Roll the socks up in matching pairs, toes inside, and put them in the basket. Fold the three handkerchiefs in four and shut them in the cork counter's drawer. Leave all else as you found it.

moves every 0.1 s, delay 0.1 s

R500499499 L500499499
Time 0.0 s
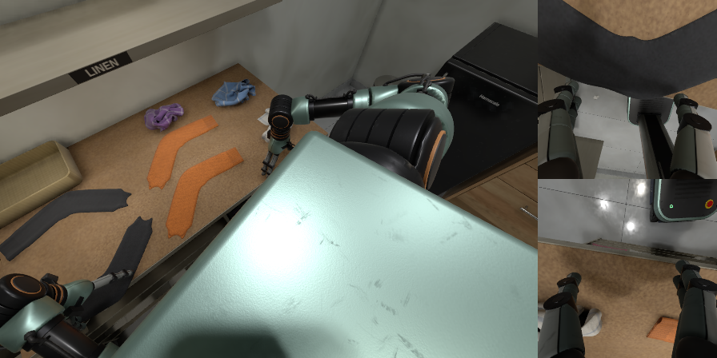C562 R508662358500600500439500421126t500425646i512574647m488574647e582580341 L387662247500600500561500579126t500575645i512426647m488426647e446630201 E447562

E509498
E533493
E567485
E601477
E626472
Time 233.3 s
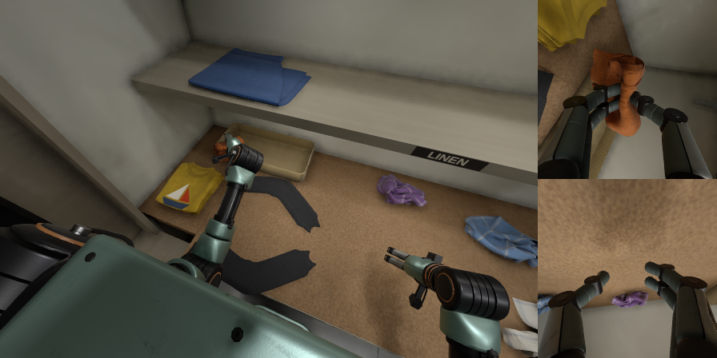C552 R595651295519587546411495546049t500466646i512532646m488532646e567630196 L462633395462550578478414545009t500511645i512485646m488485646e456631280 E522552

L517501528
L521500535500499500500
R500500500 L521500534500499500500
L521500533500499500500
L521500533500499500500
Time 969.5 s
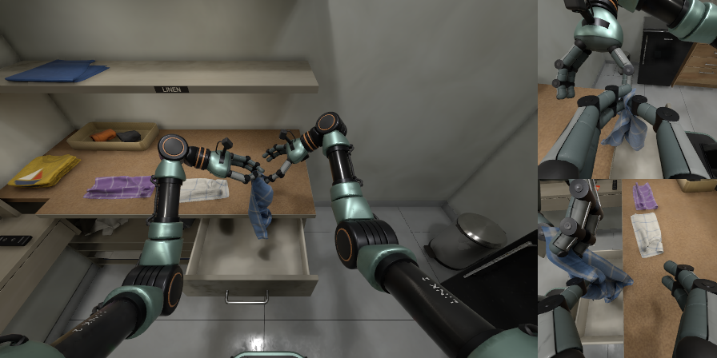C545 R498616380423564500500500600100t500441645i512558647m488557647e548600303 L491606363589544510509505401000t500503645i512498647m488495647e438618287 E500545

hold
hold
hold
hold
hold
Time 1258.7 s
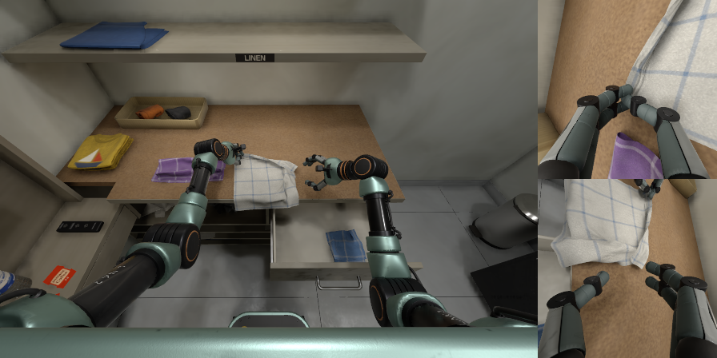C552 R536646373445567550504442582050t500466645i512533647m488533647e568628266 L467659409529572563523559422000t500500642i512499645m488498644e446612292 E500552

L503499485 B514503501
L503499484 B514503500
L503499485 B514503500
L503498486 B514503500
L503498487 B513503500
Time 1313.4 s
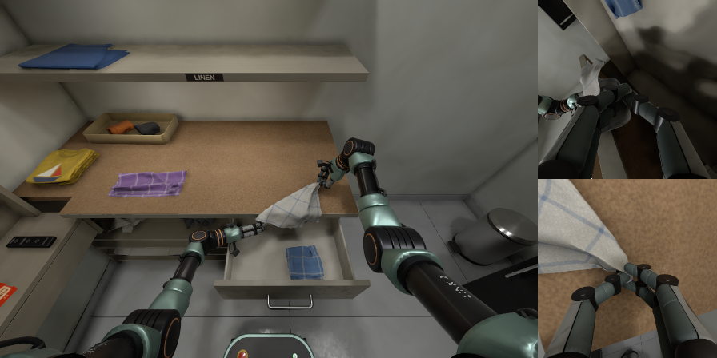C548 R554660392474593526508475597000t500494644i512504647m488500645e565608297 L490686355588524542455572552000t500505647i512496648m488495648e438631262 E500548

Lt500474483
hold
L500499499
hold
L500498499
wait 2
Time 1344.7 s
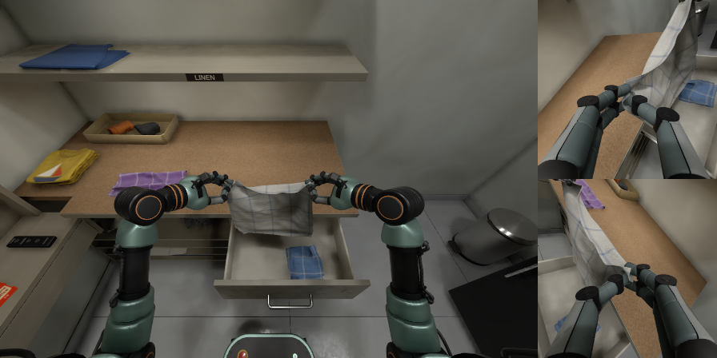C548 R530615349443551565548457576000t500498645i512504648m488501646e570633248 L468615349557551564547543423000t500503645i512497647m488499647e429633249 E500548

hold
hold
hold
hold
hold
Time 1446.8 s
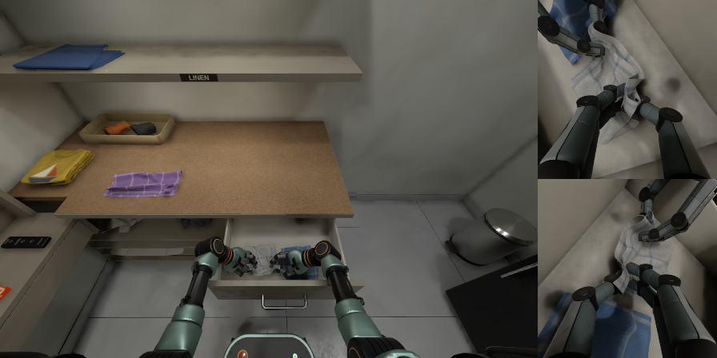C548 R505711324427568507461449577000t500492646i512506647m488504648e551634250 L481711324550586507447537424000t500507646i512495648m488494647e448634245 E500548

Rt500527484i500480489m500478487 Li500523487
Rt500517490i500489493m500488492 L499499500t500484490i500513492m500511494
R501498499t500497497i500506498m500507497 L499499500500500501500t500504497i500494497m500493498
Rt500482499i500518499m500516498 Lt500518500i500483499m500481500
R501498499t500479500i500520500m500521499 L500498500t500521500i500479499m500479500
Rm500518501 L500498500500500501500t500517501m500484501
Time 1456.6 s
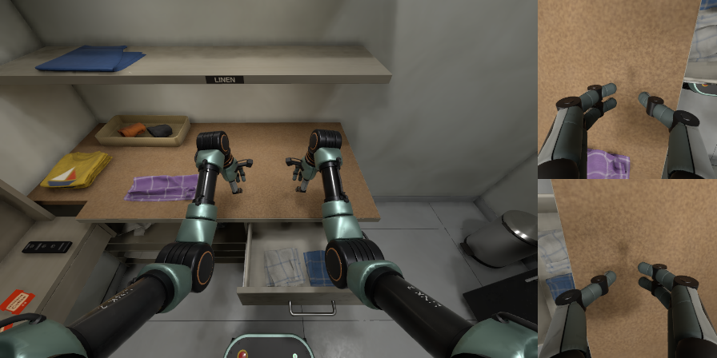C548 R526648378479596517504483598030t500476646i512522646m488523646e540612292 L472648377520596518503517402030t500524645i512477647m488478646e451613291 E500548

B513567501
B513570501
B514572500
B513573500
B514574500
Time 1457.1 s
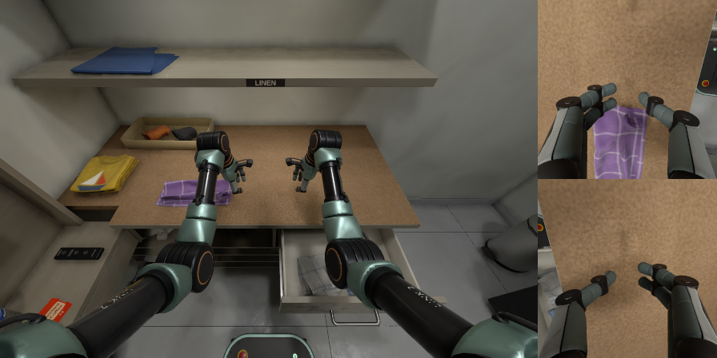C548 R527648378480596517504483598030t500476646i512522646m488523646e540612292 L472648377520596518503517402030t500524645i512477647m488478646e450613291 E500548

B513572500
B513569500
B512566501
B512563500
B511559500
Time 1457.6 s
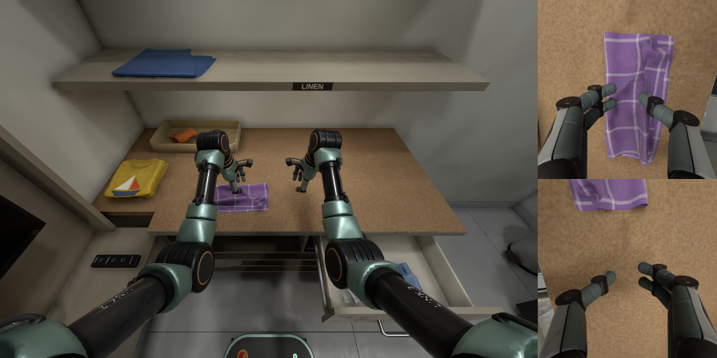C548 R527647378480596517504483598030t500476646i512522646m488523646e544612291 L472648377521596518503517402030t500524645i512477647m488478646e455613290 E500548

B510554500
B509548501
B508540500
B507534500
B505527500
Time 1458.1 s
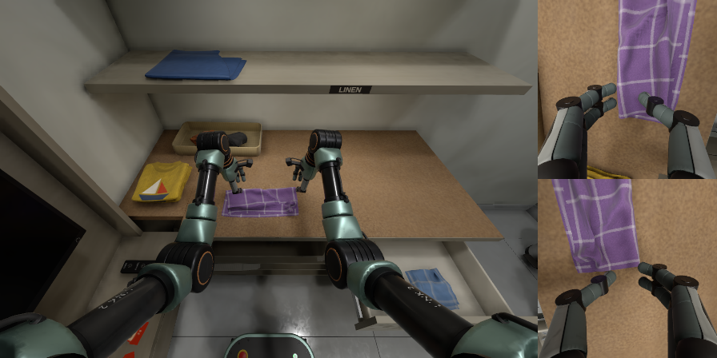C548 R527647378480596517504483598030t500476646i512522646m488523646e543612291 L472648377521596518503517402030t500524645i512477647m488478646e454613290 E500548

B503518500
B502510500
hold
hold
hold
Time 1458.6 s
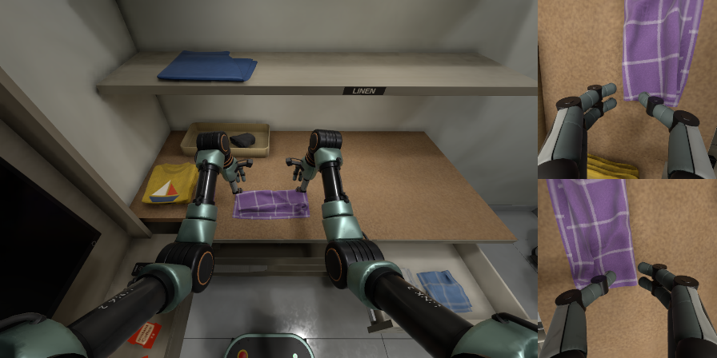C548 R527647378480596517504483598030t500476646i512522646m488523646e545612291 L472648377521596518503517402030t500524645i512477647m488478646e455613290 E500548

hold
hold
R500503501499500499500t500503500i500497500m500497500 L499503500499500501500t500498500i500502500m500502500
R503507503498500498500t500503499i500498500m500498500 L500507501498501501500t500497499i500503499
R505509504497500498500t500509497i500494498m500493498 L500509502497501502500t500498500i500502500
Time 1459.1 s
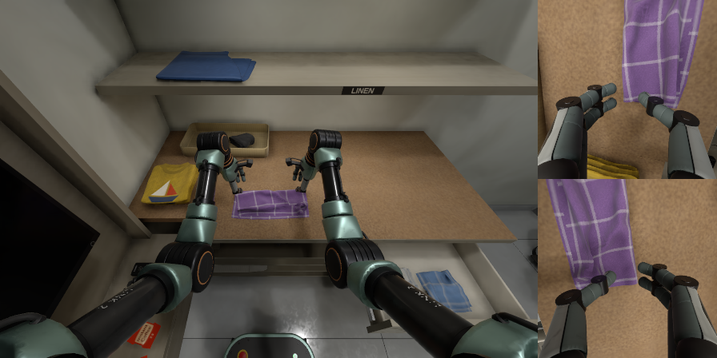C548 R527648379480597517504483599029t500476646i512522646m488523646e544612292 L472648377520596517503517402029t500524645i512477647m488478646e455613291 E500548

R504509504497499498500t500502500i500499500m500498500 L499509502497500502500t500496499i500503499m500503499
R503508505498499498500t500506499i500496499m500495499 L499508502497500502500t500501500i500499500m500500501
R503509504498500498500t500499501i500501501m500500501 L499508501497501502500t500497499i500502499m500503499
R503508504497500498500t500498501m500501501 L499508502497501502500t500501501i500499501m500499501
R504508504 L499508502498500502500i500500501m500499500
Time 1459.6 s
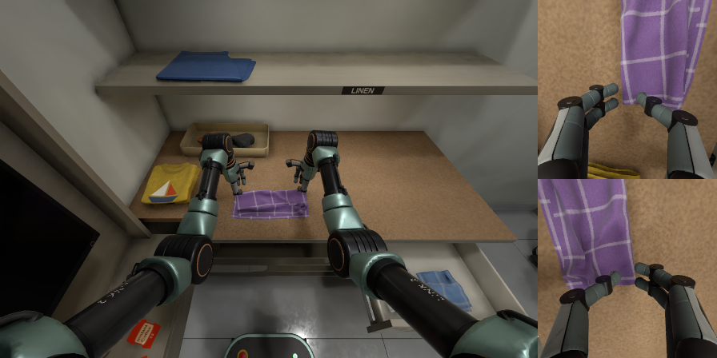C548 R529653381484598512503488599018t500483644i512518646m488517646e545608296 L472653379517598511501511401024t500521645i512480646m488480647e454610294 E500548

R504508505498499498500 L499509502498500502500
R503509503497500498500 L500508502498501501500
R502506502498500499500 L500506500498501501500
R501505500 L500505499
R500504498 L500504499
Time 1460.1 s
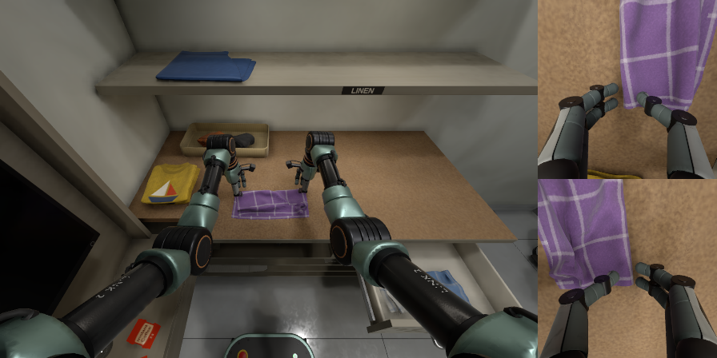C548 R531658384486599507502493600022t500480645i512519646m488519647e546603300 L471658380514599507500507400025t500522646i512480647m488479647e454607297 E500548

R500504498 L500503498
R500504498 L500504498
R500503499 L500504499
R500504499 L500504499
R500504499 L500504499
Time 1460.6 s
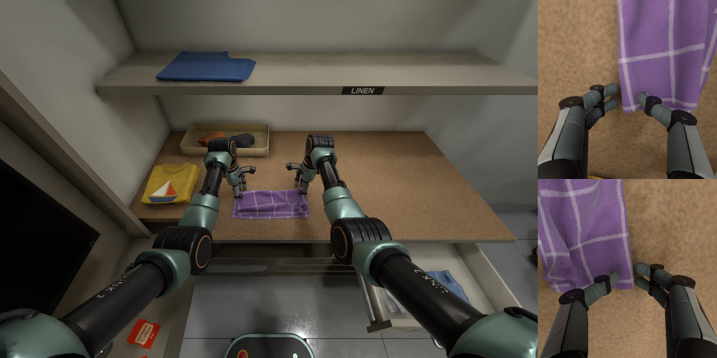C548 R531661384486599507502493600022t500480645i512519646m488519647e546604300 L471661380514599507500507400025t500522646i512480647m488479647e454607297 E500548

R500504498 L500504499
R500503498 L500503499
L499501499
R500500499
Rt500499500
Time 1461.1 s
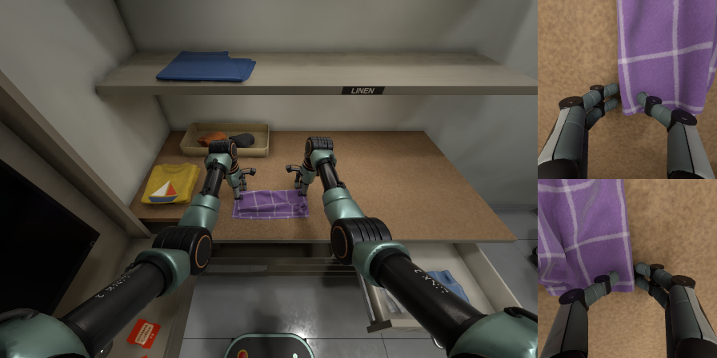C548 R531663384486599507502493600022t500480645i512519646m488519647e547604300 L471663380514599507500507400025t500522646i512480647m488479647e453607297 E500548

L500500498
hold
hold
R500499498
R501499497 Lt500501500
Rt500499501
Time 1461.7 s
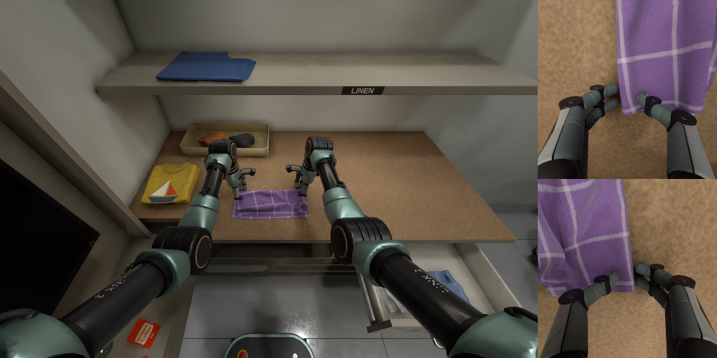C548 R531663383486599507502493600022t500480645i512519646m488519647e547604300 L471663380514599507500507400024t500521645i512480647m488479647e453607297 E500548

hold
L500499499
Lt500502501
L500500499
R500500499 L500501499
R500501499
Rt500498500
hold
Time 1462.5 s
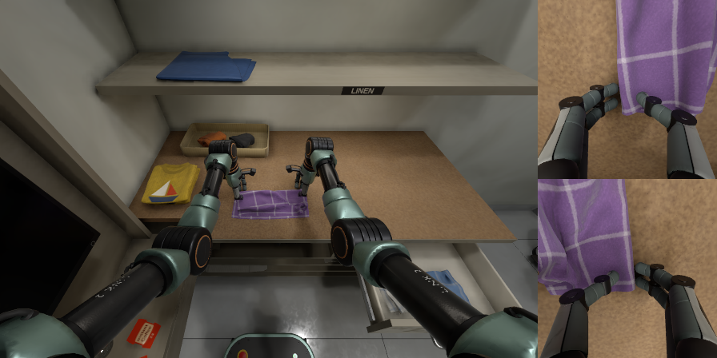C548 R531663384486599507502493600022t500480645i512519646m488519647e547604300 L471663380514599507500507400025t500521645i512480647m488479647e453607297 E500548

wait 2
Rt500504501i500496501m500495500 L500501500t500496500i500506500m500505500
R500500500t500504500i500496500 L500501501
Rt500505500i500495500m500495500 Lt500495500i500506500m500505500
R500501501t500506500i500494500m500494500 L500501502t500495500i500506500m500505500
R500500501m500495500 L500501502t500495500i500506500m500505500
R500500502t500505500i500495500m500494500 L499501502t500495500i500506500m500505500
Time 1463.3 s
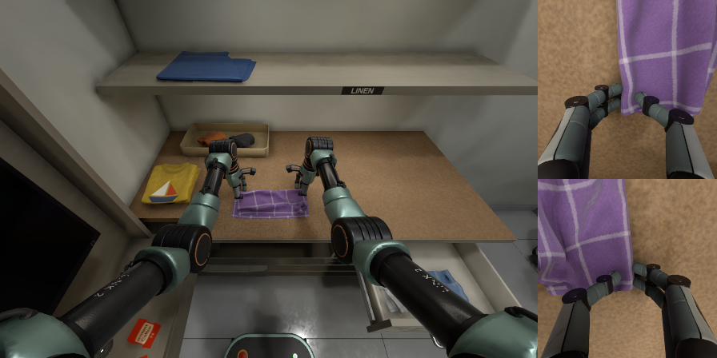C548 R531663384486599507502493600013t500483646i512514647m488513647e547603301 L471663381514599506500507400015t500518646i512486647m488485647e453606298 E500548

R500501502t500506500i500494500m500494500 L499501502t500494500i500506500m500505500
Rt500506500i500494500m500494500 L499501503t500494500i500506500m500505500
R500501501t500507499i500494500m500493499 Lt500494500i500506500m500505500
R500501502t500502499i500494500m500492499 L500501502t500494499i500506499m500506499
Ri500493499 Lt500493499i500505499m500506499
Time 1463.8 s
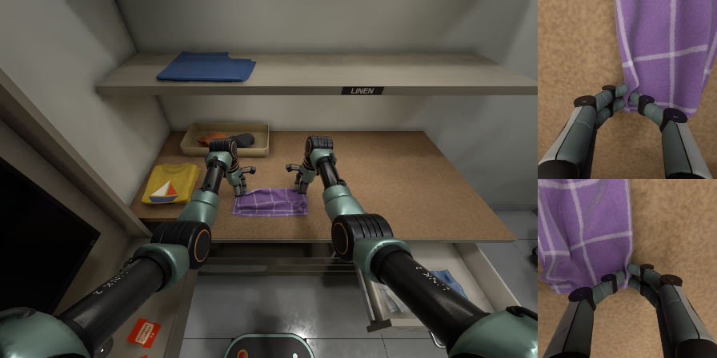C548 R531663385486599507502493600001t500489647i512507647m488507648e547602302 L471663382514599506500507400002t500512646i512495647m488492647e453605299 E500548

Rt500509496i500495497m500495497 Lt500493499m500506500
Rt500519492i500489494m500489494 L499502500t500497499i500504499m500506500
Rt500527486i500483490m500483490 Lt500492497i500506498m500505498
Rt500527484i500481489m500481489 Lt500482492i500514494m500512494
Rt500525485 Lt500473485i500520489m500518489
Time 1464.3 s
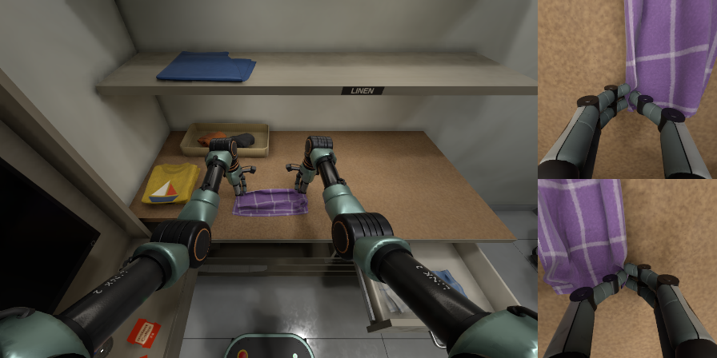C548 R531663385486599507502493600000t500492645i512504646m488503646e547601302 L471663383514599507500507400000t500512647i512496648m488495648e453604300 E500548

Lt500470483i500523487m500520488
Rm500482490
L499501499
R500496498 L499498499
R499492497501500500500 L499494498501499499500
R499490496502500501500 L499491497502499499500
R499489495i500482490 L499490496t500476487i500519490m500515492
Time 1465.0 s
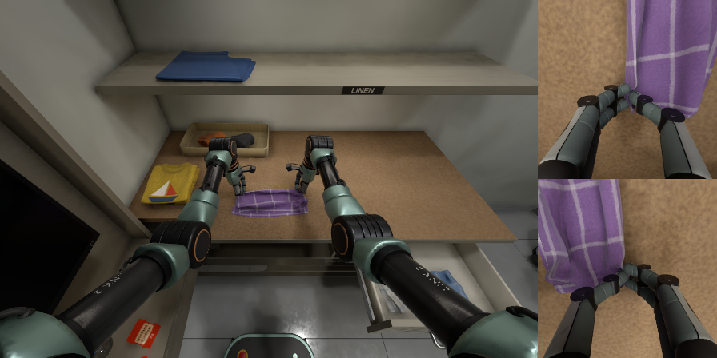C548 R531662385486599507502493600000t500492645i512503646m488503646e547603300 L471662382515599507501507400000t500511647i512496648m488496646e453605298 E500548

R500489496 L500489497502500500500t500482491i500514493m500510495
R500489497501500500500 L500489497t500484493i500513494m500509496
R500491496502500501500 L500490498501500499500
R499490495 L499490498501500499500
R499487494502501501500 L499487495502500499500
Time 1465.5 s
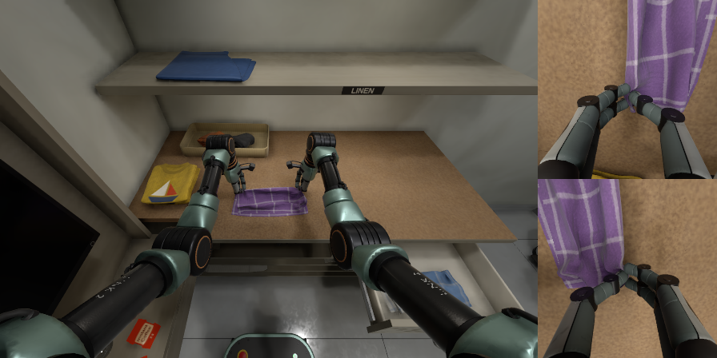C548 R530657383485598510502490599000t500492645i512503646m488503646e546606298 L471657381515598510501510400000t500511647i512496648m488496647e453607296 E500548

R499484492502501502500 L499484493502500498500
R499483491503501502500 L499482492503499497500
R500482491503500502500 L499482492503499498500
R499482491503500502500 L499483492503499498500
R500483491502500503500 L499483493503500497500
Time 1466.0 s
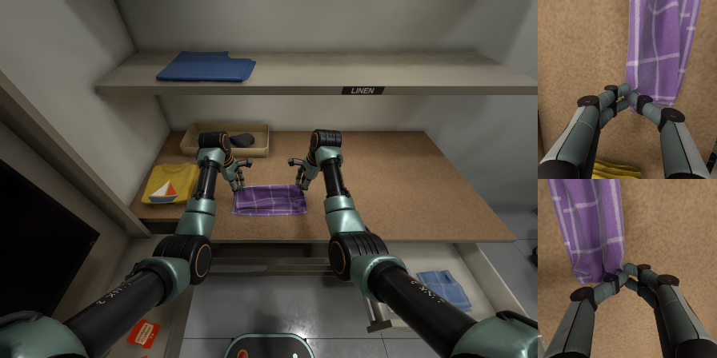C548 R530649380482597515503485599000t500492645i512503646m488503646e546611293 L471649378519597515502515401000t500511647i512496648m488496647e453612292 E500548

R499483491502501503500 L499483492502500497500
R499483491503501502500 L499482492502500498500
R499483491503500502500 L499482493503499498500
R500482491503500503500 L499483492503499497500
R500484490503501503500 L499484491503499497500
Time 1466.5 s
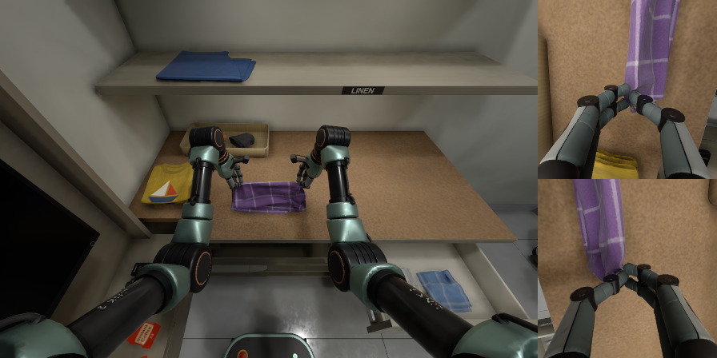C548 R529641376478596520505481598000t500492645i512503646m488503646e545614290 L470641375523595519504519402000t500511647i512496648m488496647e453614290 E500548

R500485489503501503500 L499485490503499497500
R500485489503501503500 L500486490503499497500
R500485489503501503500 L499485490503499497500
R500485489503501503500 L499485490503499497500
R500486489503501503500 L499486490503499497500
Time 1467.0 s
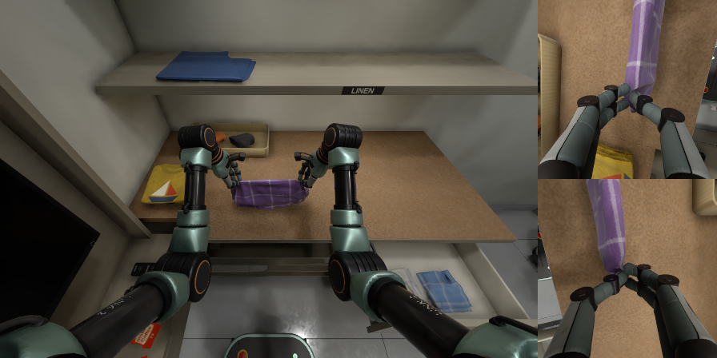C548 R529633371473593526508475597000t500492645i512503646m488503646e546618286 L470633371528593526507525403000t500511647i512496648m488496647e452617286 E500548

R500486489503501503500 L500486489503499497500
R500486489502501503500 L500486490502499497500
R500485488503501504500 L500485490502499497500
R500485489503501503500 L499485490503499497500
R500486489503501503500 L499486490503499496500
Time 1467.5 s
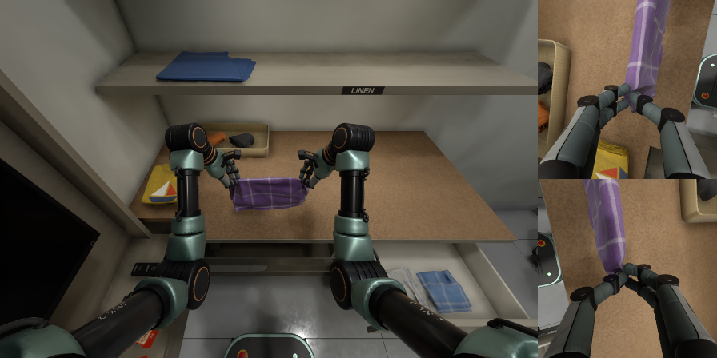C548 R529626366468590531511471595000t500492645i512503646m488503646e546620283 L470626366532590530510528405000t500511647i512496648m488496647e452619284 E500548

R500487490503500503500 L500487490503500496500
R500492493 L500491493502500498500
R500496497500500501500
hold
hold
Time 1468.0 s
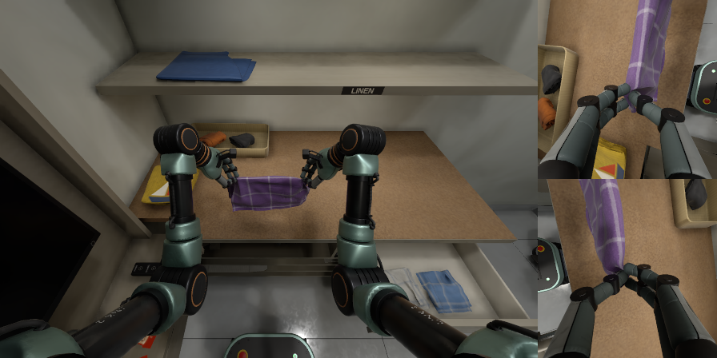C548 R529621363465587534513469594000t500492645i512503646m488503646e547621281 L470621363536587534512532406000t500511647i512496648m488496647e451621282 E500548

hold
hold
L500498498
hold
hold
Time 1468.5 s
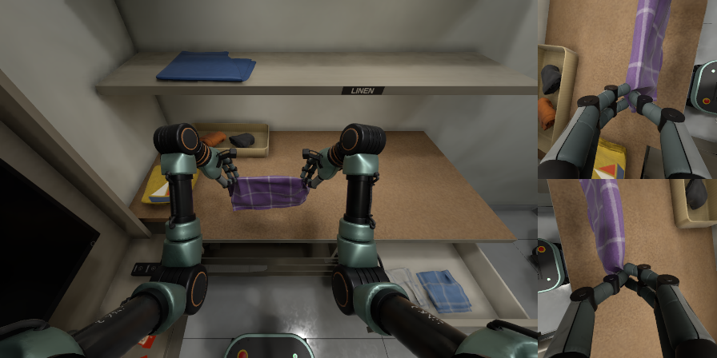C548 R529621362465587534513469594000t500492645i512503646m488503646e547621281 L470621363536587534512532406000t500511647i512496648m488496647e451621282 E500548

hold
hold
hold
hold
hold
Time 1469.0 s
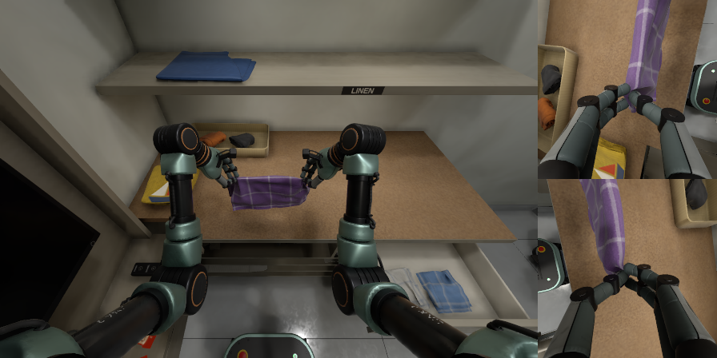C548 R529621363465587534513469594000t500492645i512503646m488503646e547621281 L470621363536587534512532406000t500511647i512496648m488496647e451621282 E500548

hold
hold
hold
hold
hold
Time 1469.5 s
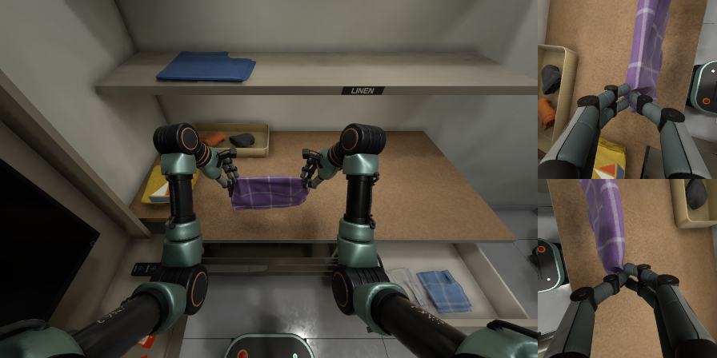C548 R529621363465587534513469594000t500492645i512503646m488503646e547621281 L470621363536587534512532406000t500511647i512496648m488496647e451621282 E500548

hold
hold
hold
hold
B500498500
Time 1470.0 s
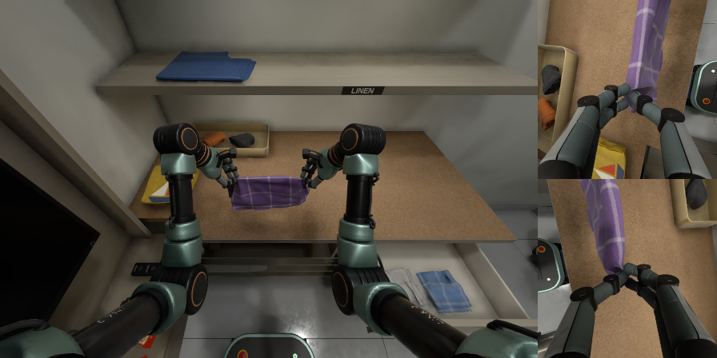C548 R529621363465587534513469594000t500492645i512503646m488503646e547621281 L470621363536587534512532406000t500511647i512496648m488496647e451621282 E500548

B499494500
B498488500
B496481500
L503498498 B495475500
R503499498 B493469500
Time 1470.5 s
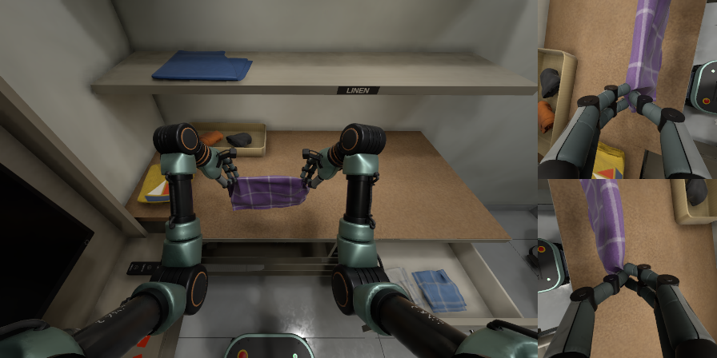C548 R529621362465587534513469594000t500492645i512503646m488503646e547621281 L470621363536587534512531406000t500511647i512496648m488496647e451621282 E500548

B493463500
B492457500
B491453500
B489448500
B489444500
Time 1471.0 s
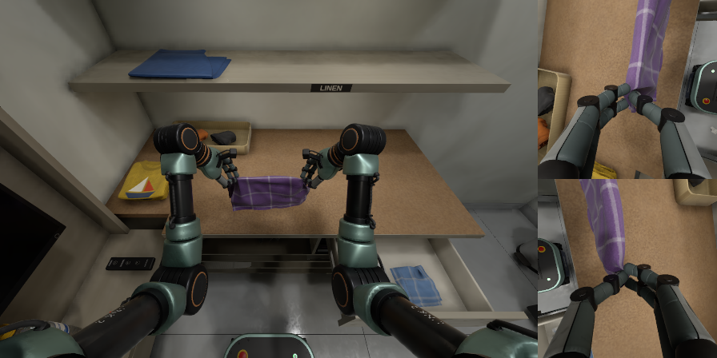C548 R529621362465587534513469594000t500492645i512503646m488503646e545621281 L470621363536587534512531406000t500511647i512496648m488496647e449621282 E500548

B488438500
B487435500
B487434500
B486431500
B486427500
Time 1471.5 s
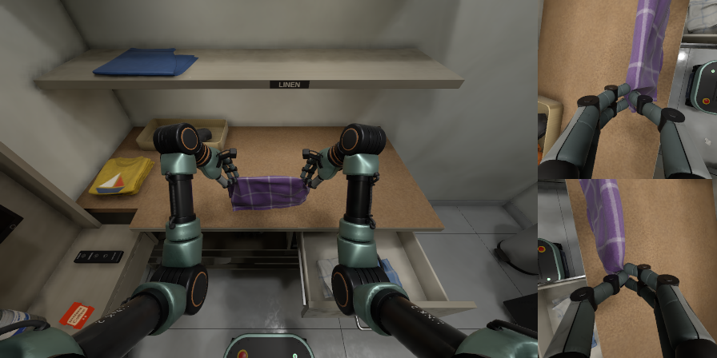C548 R529621362465587534513469594000t500492645i512503646m488503646e543621282 L470621363536587534512532406000t500511647i512496648m488496647e447621283 E500548

B486428500
B485426499
B485425499
B485426500
B486426500
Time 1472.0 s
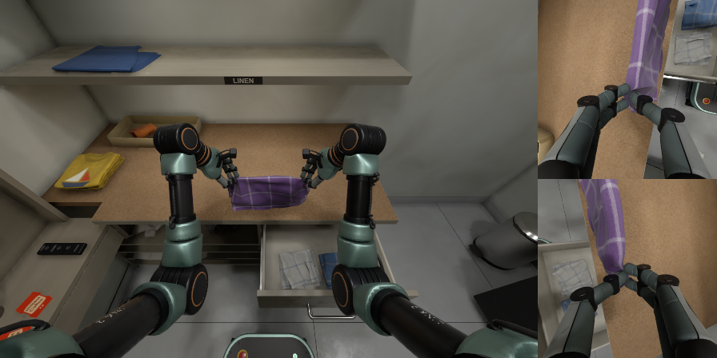C548 R529621362465587534513469594000t500492645i512503646m488503646e543621282 L470621363536587534512532406000t500511647i512496648m488496647e447621283 E500548

B486428500
B486430500
B486432500
B487434500
B488438500
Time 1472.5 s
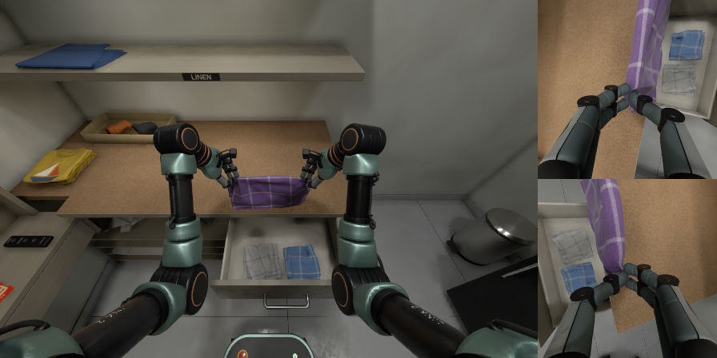C548 R529621362465587534513469594000t500492645i512503646m488503646e547621281 L470621363536587534512532406000t500511647i512496648m488496647e451621282 E500548

B489442500
B489447500
B490452500
B491457500
B493463500
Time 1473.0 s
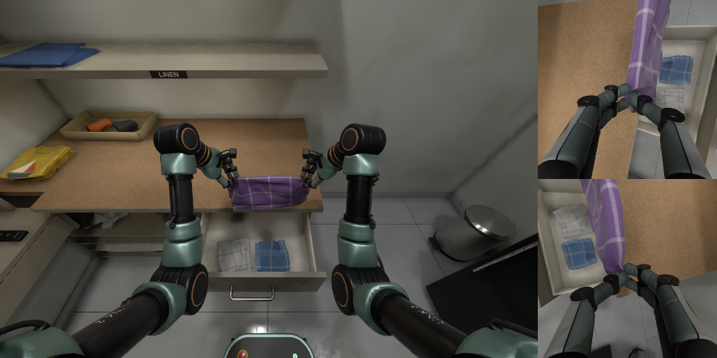C548 R529621363465587534513469594000t500492645i512503646m488503646e544621282 L469621363535587534512532406000t500511647i512496648m488496647e448621282 E500548

B494468500
B495474500
B496480500
B497486500
B499493500
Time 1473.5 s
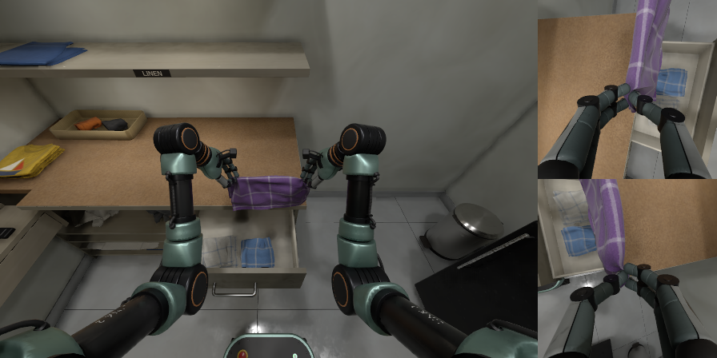C548 R529621363465587534513469594000t500492645i512503646m488503646e546621281 L470621363536587534512532406000t500511647i512496648m488496647e450621282 E500548

hold
hold
hold
hold
hold
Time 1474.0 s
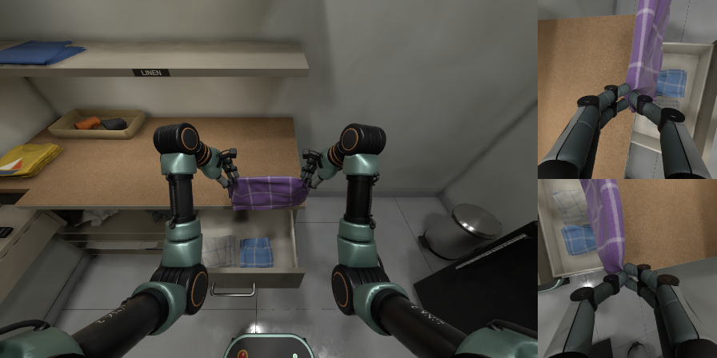C548 R529621362465587534513469594000t500492645i512503646m488503646e548621281 L470621363536587534512532406000t500511647i512496648m488496647e452621282 E500548

hold
hold
hold
hold
R499505497502501501500 L499505497502499499500
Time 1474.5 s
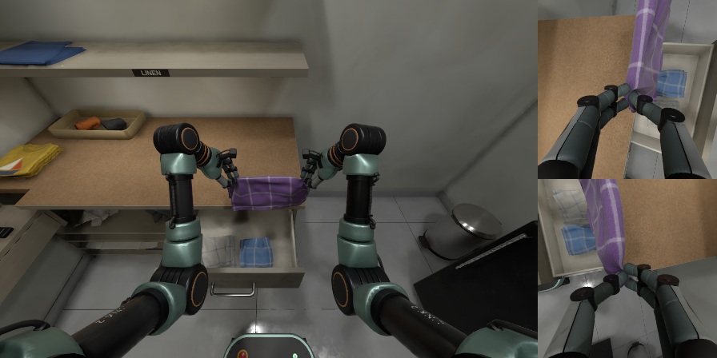C548 R529621362465587534513469594000t500492645i512503646m488503646e547621281 L470621363536587534512532406000t500511647i512496648m488496647e451621282 E500548

R498510495504502503500 L498510495504498497500
R497513494505502504500 L497514494504498496500
R497512495505502504500 L497513494504498496500
R498513495504502503500 L497514495505498497500
R498513495504502503500 L497513495505498497500
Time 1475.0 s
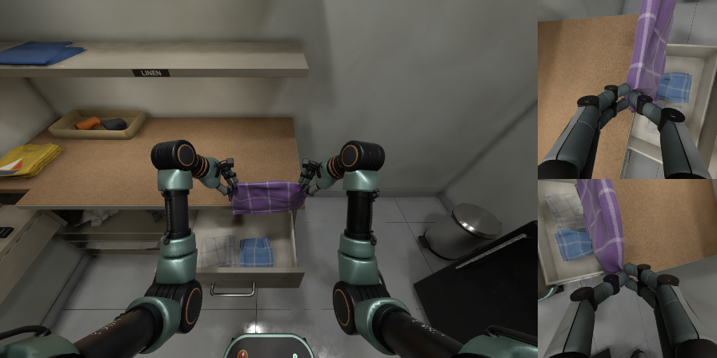C548 R528628361462582542519463591000t500492645i512503646m488502646e547626272 L469628361539582541518537409000t500511647i512496648m488496647e448626273 E500548

R498513495505502504500 L497513495504498496500
R497513495505502504500 L497513495504498496500
R498512496 L498512496
R499511498500500500500 L499512498501500501500
R500512500499499499500 L500512499
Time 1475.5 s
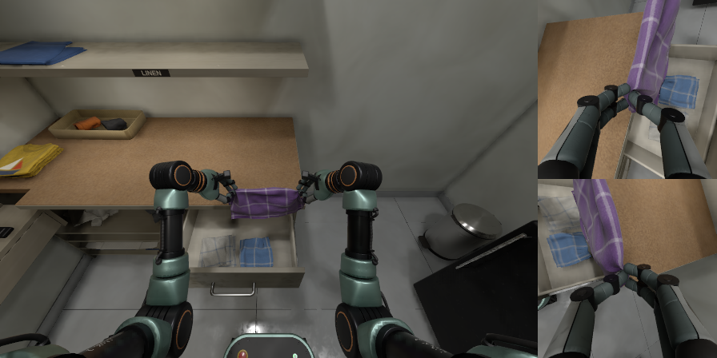C548 R527634360459578547522458588000t500492645i512503646m488502646e547630264 L467634360542578546522541411000t500511647i512496648m488496647e444630266 E500548

R501512500499499498500 L501512499499501501500
R501511499499500498500 L501511499498501501500
R500510499499500499500 L500511499
R499512499499499499500 L500511499499500502500
R500511499499499499500 L500511500499500502500
